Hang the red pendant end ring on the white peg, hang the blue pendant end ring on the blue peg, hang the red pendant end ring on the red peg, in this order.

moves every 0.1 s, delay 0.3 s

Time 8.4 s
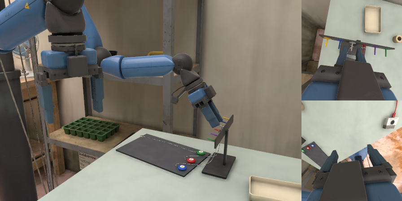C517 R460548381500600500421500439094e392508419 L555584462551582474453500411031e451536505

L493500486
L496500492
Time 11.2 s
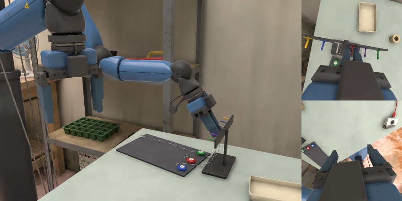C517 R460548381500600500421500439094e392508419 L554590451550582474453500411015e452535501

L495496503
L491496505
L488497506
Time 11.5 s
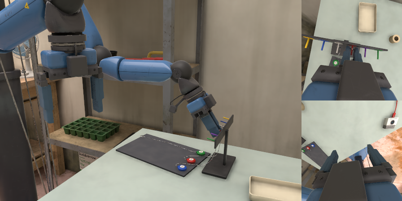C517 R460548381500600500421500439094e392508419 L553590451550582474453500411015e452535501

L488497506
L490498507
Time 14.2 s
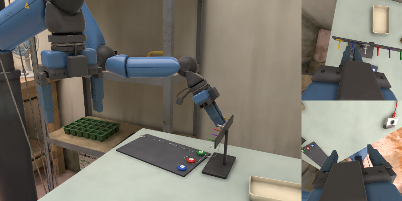C517 R460548381500600500421500439094e392508419 L561589470550582474453500411015e455534508

L500501500500500500516
hold
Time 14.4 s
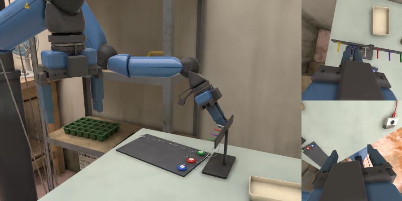C517 R460548381500600500421500439094e392508419 L563589469550582474453500411015e457533507

hold
hold
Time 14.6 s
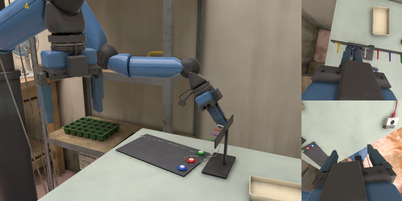C517 R460548381500600500421500439094e392508419 L563590469550582474453500411015e457533507

hold
hold
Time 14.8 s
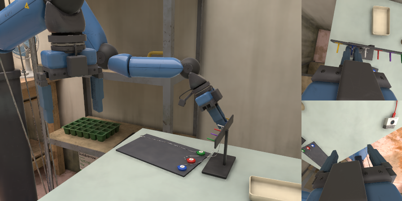C517 R460548381500600500421500439094e392508419 L563590469550582474453500411015e457533507

hold
hold
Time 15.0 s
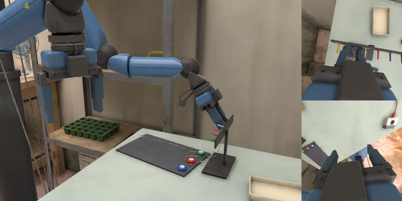C517 R460548381500600500421500439094e392508419 L563590469550582474453500411031e457533507

hold
hold
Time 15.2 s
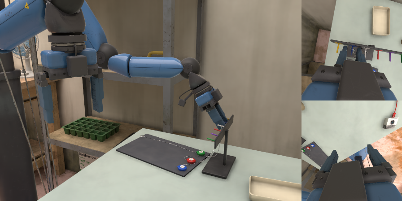C517 R460548381500600500421500439094e392508419 L563590469550582474453500411031e457533507

hold
L500500501
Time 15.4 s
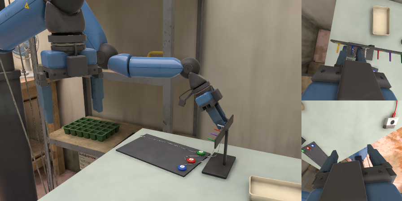C517 R460548381500600500421500439094e392508419 L563590469550582474453500411031e457533507

hold
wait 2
L496494501
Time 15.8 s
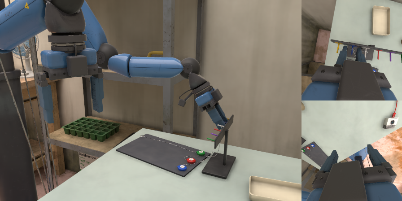C517 R460548381500600500421500439094e392508419 L563590469550582474453500411031e457533507

L493488503
L489483504
L487482503
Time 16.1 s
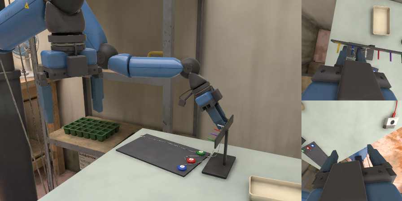C517 R460548381500600500421500439094e392508419 L563590469550582474453500411031e457533507

L485487493
L485494482
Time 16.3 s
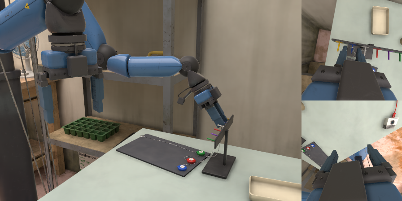C517 R460548381500600500421500439094e392508419 L562587470550582474453500411031e455534507

L489499481
L493500485
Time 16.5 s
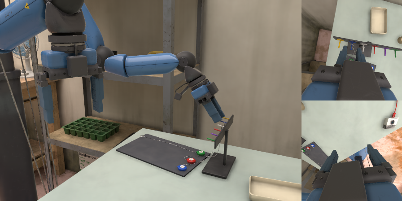C517 R460548381500600500421500439094e392508419 L559583471550582474453500411031e452536508

L497500492
hold
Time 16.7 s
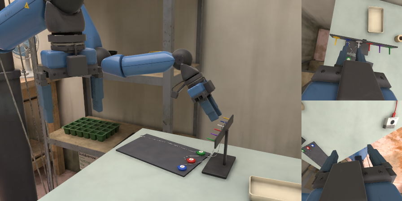C517 R460548382500600500421500439094e392508419 L555582467550582474453500411031e450537507

hold
hold
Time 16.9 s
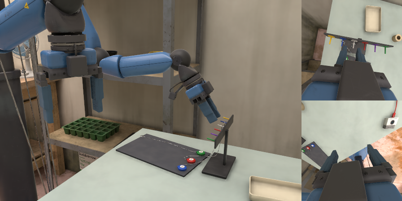C517 R460548381500600500421500439094e392508419 L554582463550582474454500411031e449537506

hold
hold
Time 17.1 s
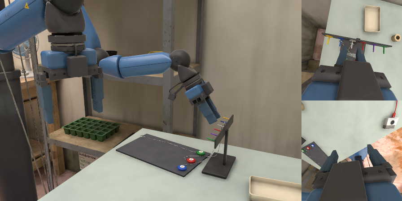C517 R460548381500600500421500439094e392508419 L554582463550582474453500411031e449537506

L503505498
L506510496
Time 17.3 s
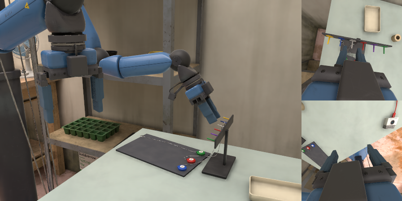C517 R460548382500600500421500439094e392508419 L554582463550582474453500411031e449537506

L508513495
L508514496
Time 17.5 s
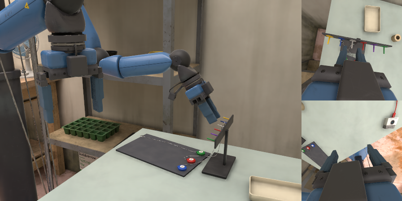C517 R460548381500600500421500439094e392508419 L554582463550582474453500411031e449537506

L507511497
L505508497
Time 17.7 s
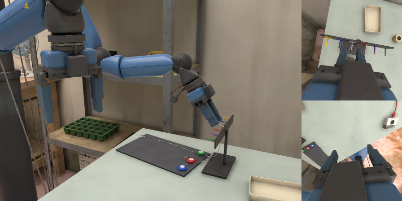C517 R460548381500600500421500439094e392508419 L555585462550582474453500411031e451536505

hold
L500500500
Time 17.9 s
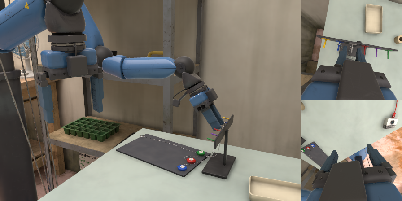C517 R460548381500600500421500439094e392508419 L557588461550582474453500411031e453535505

hold
L500500501500500499470
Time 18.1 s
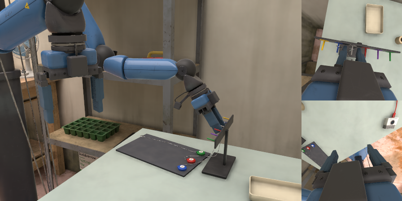C517 R460548381500600500421500439094e392508419 L558590460550582474453500411031e454534504

hold
hold
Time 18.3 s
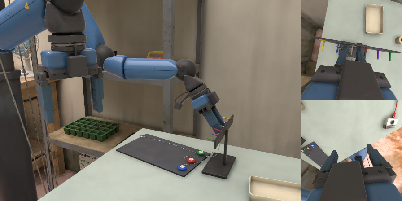C517 R460548381500600500421500439094e392508419 L558590460550582474453500411031e454534504

hold
hold
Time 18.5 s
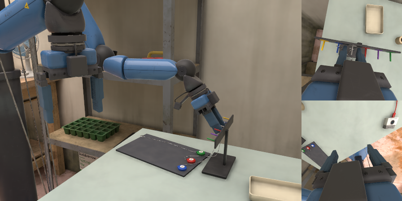C517 R460548381500600500421500439094e392508419 L558590460551582474453501411031e454534504

hold
hold
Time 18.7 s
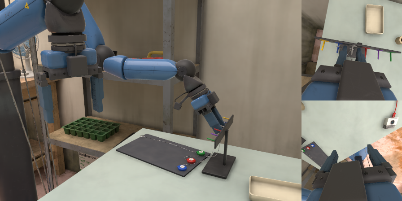C517 R460548381500600500421500439094e392508419 L558590460551582474453501411031e454534504

hold
hold
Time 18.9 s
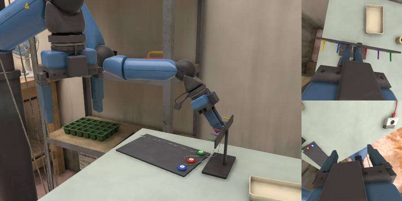C517 R460548381500600500421500439094e392508419 L558590460551582474453501411015e454534504

hold
L499497500500500501500
L498496501
L495496503
L491497505
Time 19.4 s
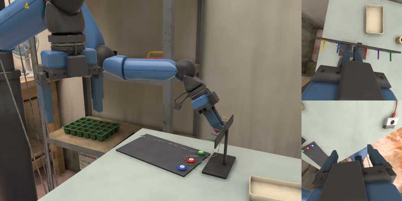C517 R460548381500600500421500439094e392508419 L558590460551582474453501411015e454534504

L488497506
L487497507
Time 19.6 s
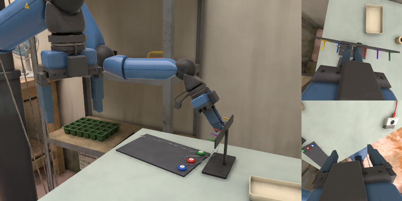C517 R460548381500600500421500439094e392508419 L558589460550582474453500411015e454534504

L488498505
L490498500
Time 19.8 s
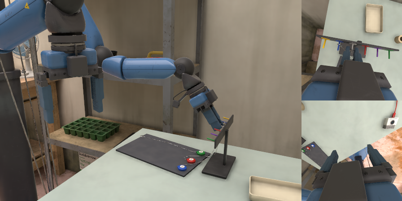C517 R460548381500600500421500439094e392508419 L556588461550582474453500411015e452535505

L489499490
L489500482
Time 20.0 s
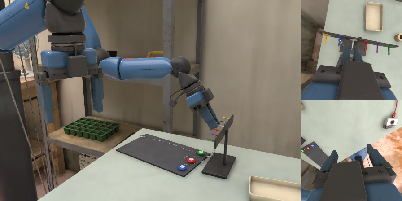C517 R460548381500600500421500439094e392508419 L553588463550582474453500411015e449537506

L491500481
L494500485
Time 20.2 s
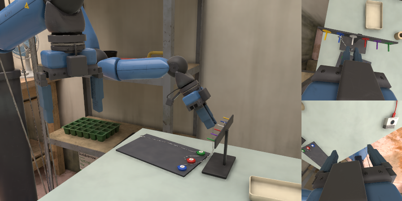C517 R460548382500600500421500439094e392508419 L551587463550582474453500412015e447538507

L497500491
hold
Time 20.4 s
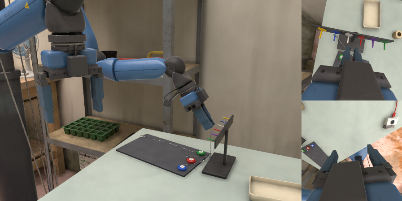C517 R460548382500600500421500439094e392508419 L549587459550582474453500411015e445538506

hold
hold
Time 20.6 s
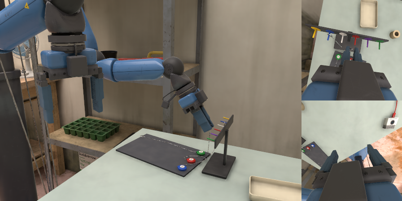C517 R460548381500600500421500439094e392508419 L547587456550582474454500411015e445538505

L499499500
hold
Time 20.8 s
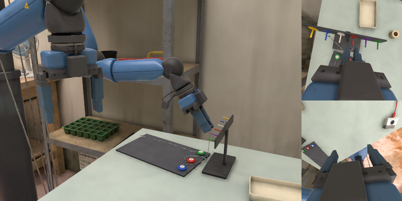C517 R460548381500600500421500439094e392508419 L547588455550582474454500411015e445538504

hold
L500500500
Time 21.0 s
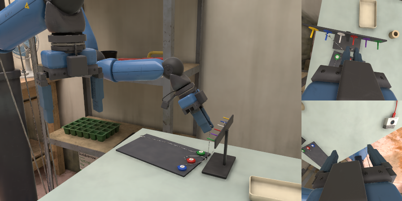C517 R460548382500600500421500439094e392508419 L547588455550582474453500411015e445538504

hold
L503500498
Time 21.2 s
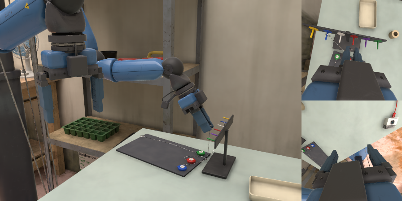C517 R460548381500600500421500439094e392508419 L547587455550582474453500411015e445538504

L506501496
L508502495
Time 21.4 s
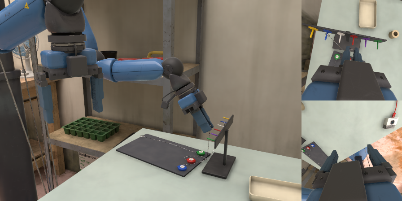C517 R460548381500600500421500439094e392508419 L547588455550582474453500411015e445538504

L510502495
L510501495
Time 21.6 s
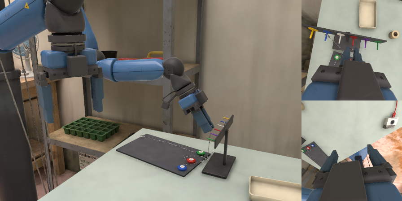C517 R460548382500600500421500439094e392508419 L548588454550582474453500412015e446538504

L509501496
L506502497
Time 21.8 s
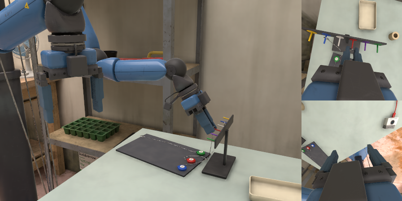C517 R460548381500600500421500439094e392508419 L550588453550582474453500412015e447537503

L503501498
L501501499
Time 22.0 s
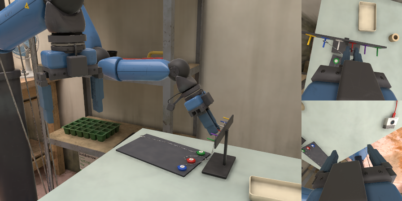C517 R460548381500600500421500439094e392508419 L552589452550582474453500412015e450536502

L500501500499500500516
hold
